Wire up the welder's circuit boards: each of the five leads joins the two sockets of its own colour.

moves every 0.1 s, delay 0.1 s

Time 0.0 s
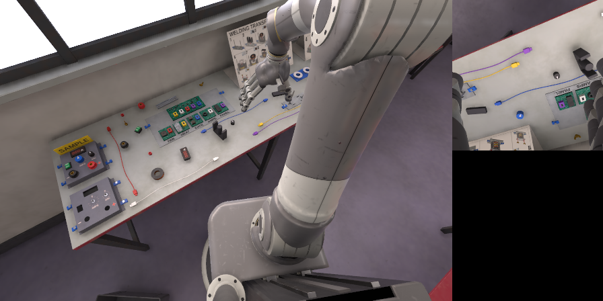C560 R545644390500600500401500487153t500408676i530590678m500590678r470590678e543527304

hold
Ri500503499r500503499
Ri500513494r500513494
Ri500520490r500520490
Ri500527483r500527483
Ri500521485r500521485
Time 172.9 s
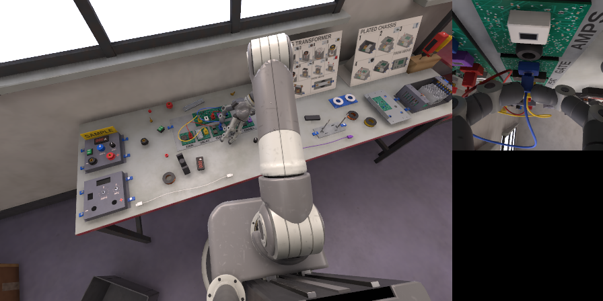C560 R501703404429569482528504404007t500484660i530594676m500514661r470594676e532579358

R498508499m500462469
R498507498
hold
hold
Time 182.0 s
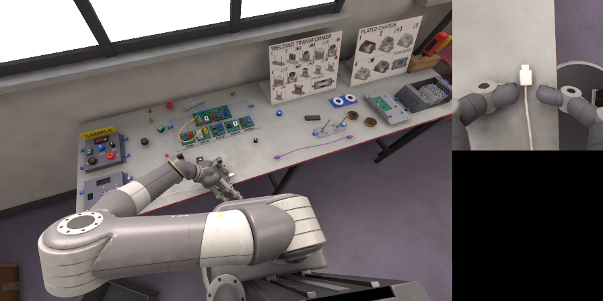C560 R508712337567571521533497406018t500479658i530624657m500520660r470624657e449592255

R501499500
R502499500500499500500
R504499500500497500500
R506499500500496500500
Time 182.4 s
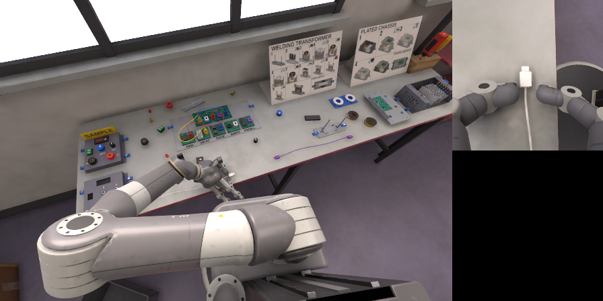C560 R509711337567571522535496406018t500479658i530624657m500520660r470624657e449591255

R506500501500496500500
R505500501500497500500
hold
hold
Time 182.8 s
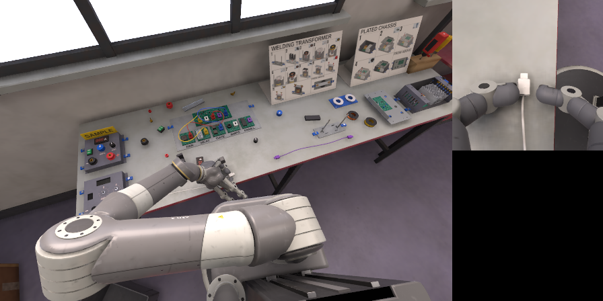C560 R511711338566571525539497408018t500479658i530624657m500520660r470624657e449591254

hold
R499501501500499500500
R499502502500497500500
hold
hold
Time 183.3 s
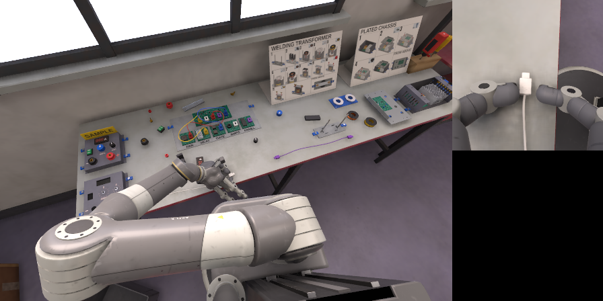C560 R511712338565571526541497409018t500479658i530624657m500520660r470624657e449591253

hold
Rt500506500m500495500
hold
Rm500495500
Rt500504500m500495500
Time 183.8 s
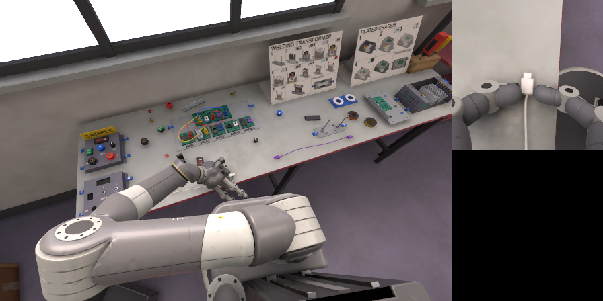C560 R511712338565571527541497409010t500483658i530624657m500516660r470624657e449591253

Rt500501499i500499501m500495498r500499501
Rt500506495i500496504m500487492r500496504
Ri500493505r500493505
Rt500508496i500492506m500486493r500492506
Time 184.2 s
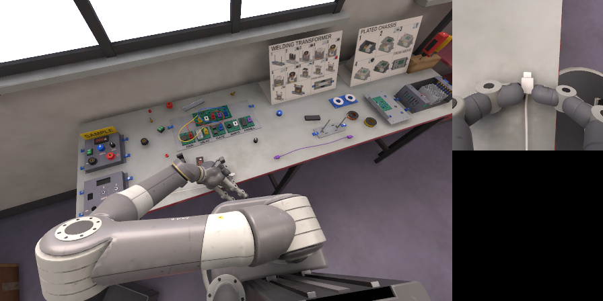C560 R511712338565571527541497409008t500483657i530621660m500514660r470621660e449591253

Rt500509496i500492506m500486493r500492506
Rt500508496i500493505m500487493r500493505
Rt500509495i500492505m500484491r500492505
Rt500510494i500492505r500492505
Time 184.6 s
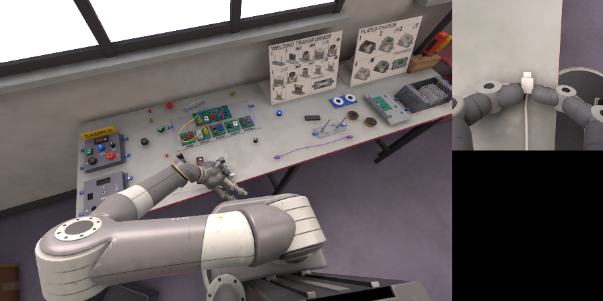C560 R511712338565571527541497409008t500483658i530611667m500514660r470611667e449591253

Rt500511494i500493504m500482490r500493504
Ri500495503m500482489r500495504
Ri500495503m500481489r500495503
Rt500512493m500480488r500497502
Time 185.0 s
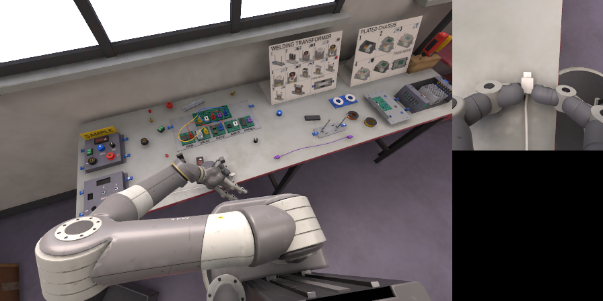C560 R511712338565571527541497409008t500484658i530604671m500514660r470604672e449591253

Ri500498501
R502495501t500513492m500479487
R505487503
R512478506499500501500i500498502r500497501
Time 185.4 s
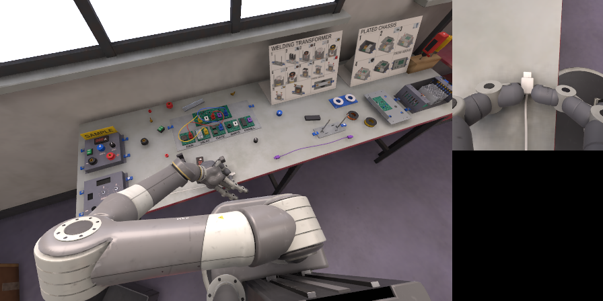C560 R512709339565571527541497409008t500484658i530602672m500514660r470602673e450589253

R521470509499500502500t500510495i500495503m500484491r500493503e509469513
R530467514498501505500t500509495i500493503m500485492e512462523
R539469517496501509500t500511494m500482490r500496502e517457536
R543474518495501511500t500513492m500479487e524453548
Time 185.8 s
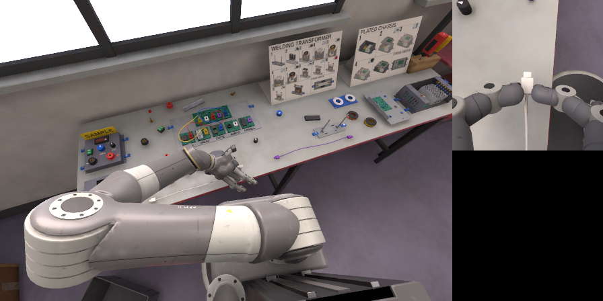C560 R524695345559578523540496409008t500484658i530595676m500514661r470596675e456572264

R543480517495501512500t500514491m500477485e532452556
R542484516496501513500t500516490m500475483e540454558
R539486515495501513500t500517489m500473482e546458555
R536488515495500512500t500518489m500472481e550465549
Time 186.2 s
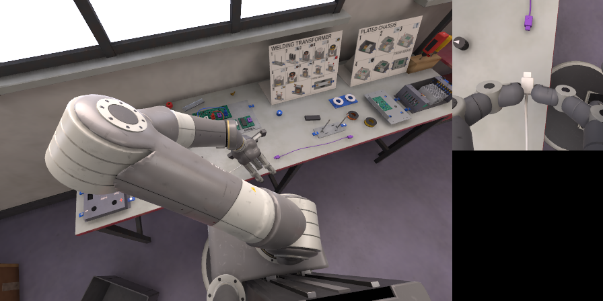C560 R542688352542589515539497408007t500484658i530594676m500514661r470595676e473552290

R535490515495500512500t500518488m500471480e550472542
R534490514495501512500e546480537
R533490515495501512500e540488534
R534489518495501513500e534497536
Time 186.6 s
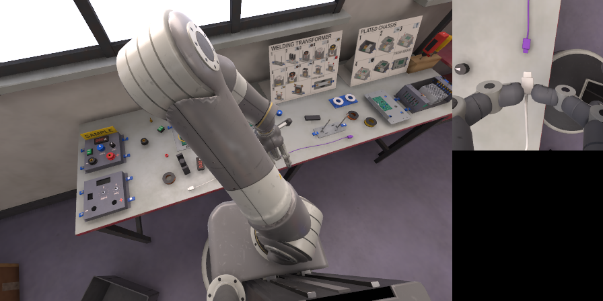C560 R557684358524597507539497408007t500484658i530594676m500514661r470595676e494542308

R535489521495501515500t500517489i500499501m500474482r500499501e528507540
R533489525494501516500t500514491i500498502m500478486r500497501e524517545
R530488531494501516500t500510494i500496502m500484490r500495502e524525549
R521488536494501517500t500512493i500498501m500481489r500498501e530524546
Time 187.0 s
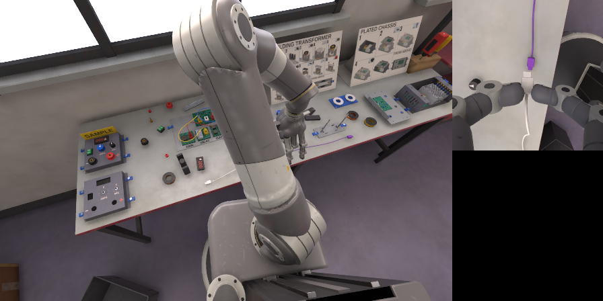C560 R571678369501600498538498407007t500484658i530593677m500514661r470592677e505549327

R509490540493501517500t500513492i500500499m500479487r500501500
R497491542493501517500t500515490i500502499m500476484r500502499
R487493541494501517500t500517489m500474482r500502499
R478496539494501517500t500518488m500471480
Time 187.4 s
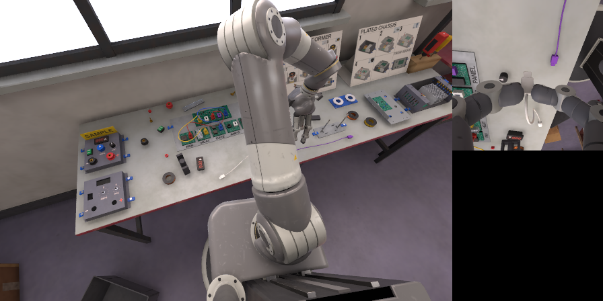C560 R571674387476596488537497407007t500484658i530593677m500514661r470593677e522556342

R471499538494501518500i500501500
R465501536494502518500
R460503533494502517500
R455507528494501517500
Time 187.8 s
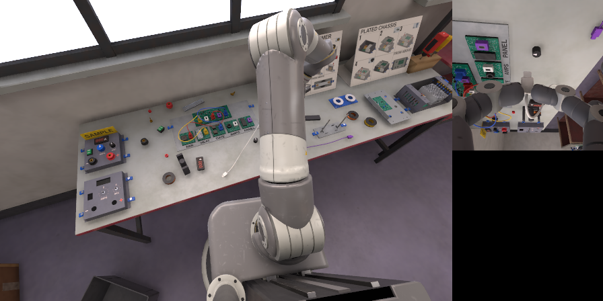C560 R556674403452585479536497407007t500484659i530595676m500514661r470594676e536565350

R450511523494501517500
R449515517494502515500
R448520510495502513500
R451526505497501509500
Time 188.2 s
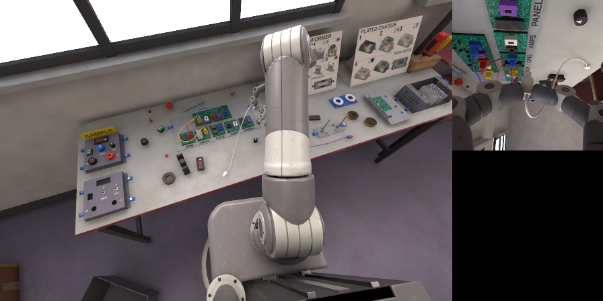C560 R534680410435571473535497406007t500484659i530594676m500514661r470594676e541576357

R459531502499501504500
R469533499
R480532498
R490527499
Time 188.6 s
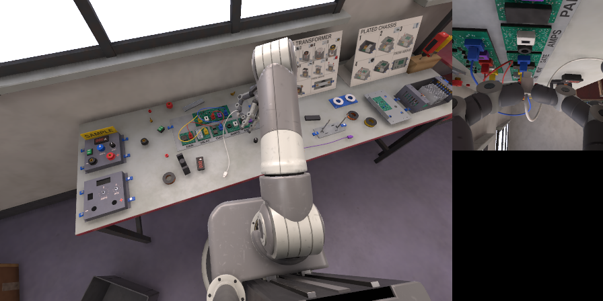C560 R521694411432568472535497406007t500484659i530594676m500514661r470594676e536585360

R496520499500500500500
R499512499
Rt500515490i500498501m500476484r500499501
Rt500512492i500495502m500481488r500495502
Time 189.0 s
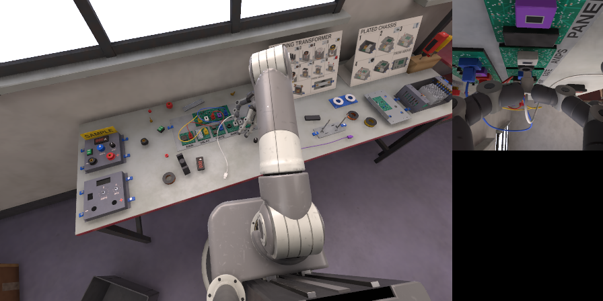C560 R520700411432568472535497406007t500484659i530594677m500514661r470594676e536589361

Rt500509494m500485491r500496502
Ri500499500r500499500
Ri500502499r500502499
hold
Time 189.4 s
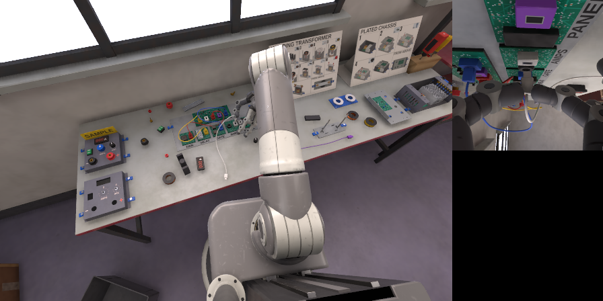C560 R520700411432568472535497406007t500484658i530591678m500514661r470591678e536589361

hold
Ri500502499r500502499
hold
hold
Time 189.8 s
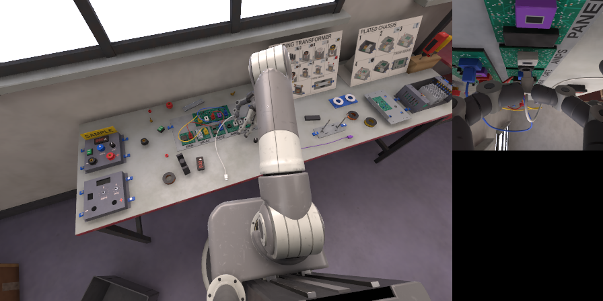C560 R520700411432568472535497406007t500484658i530593677m500514661r470593677e536589361

hold
hold
R500501500
R500504500500500501500
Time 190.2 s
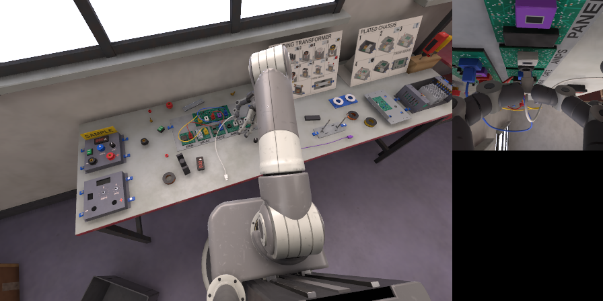C560 R520700411432568472535497406007t500484658i530594676m500514661r470594676e536589361

R501507500500500502500
R501507500
R500504500
R500502500
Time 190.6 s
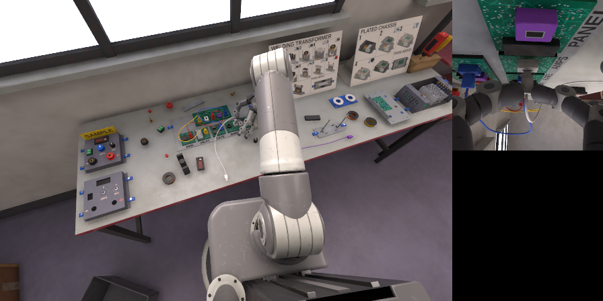C560 R520702411431567472535497406007t500484658i530594676m500514661r470594676e537591362

hold
hold
hold
hold
R500501500
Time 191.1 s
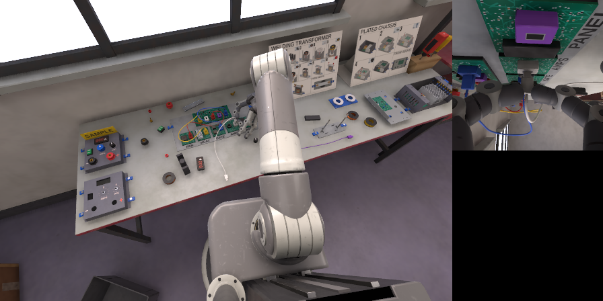C560 R520703411431567472535497406007t500484658i530594676m500514661r470594676e537592362

R500502500
R500503499
R499504499t500511493i500501500m500483489r500501500
R499504499t500513492m500480487
Rt500514491m500477485
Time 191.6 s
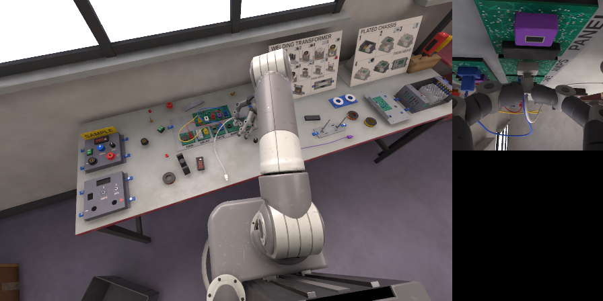C560 R520703411431567472535498406007t500484658i530595676m500514661r470595676e537592363

Rt500516490m500475483
Rt500518489m500473481
Rt500518488m500471480
Rt500521486m500468476
R500502499t500524483m500464471
R501501499m500463469
R500503499t500525482
R499504499
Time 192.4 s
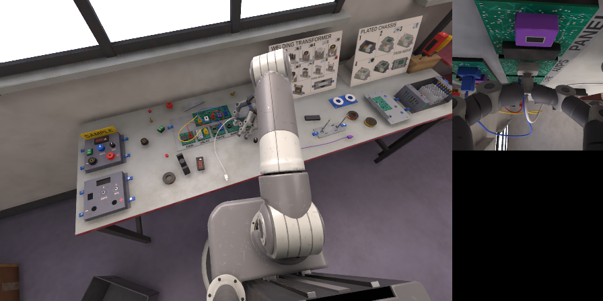C560 R520703411431567473535498406007t500484658i530595676m500514661r470595676e537592362

R499506499499500500500
R499507499
hold
hold
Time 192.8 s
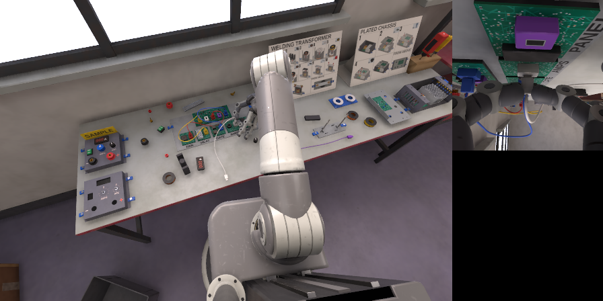C560 R520704411431566472535497406007t500484658i530595676m500514661r470595676e537593363

R498506498
R498507498
R498508498
R498507499
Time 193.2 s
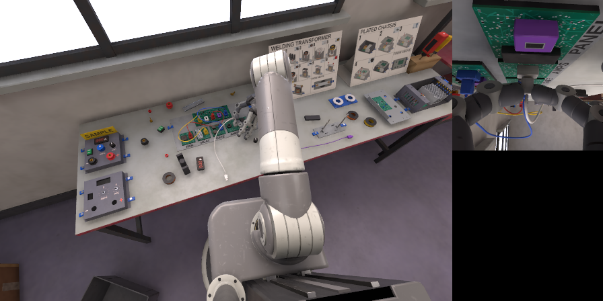C560 R520705411431566472535497406007t500484658i530595676m500514661r470595676e537593363

R498506498
hold
hold
R499503499t500513492m500478487
R499501500t500499500m500499500
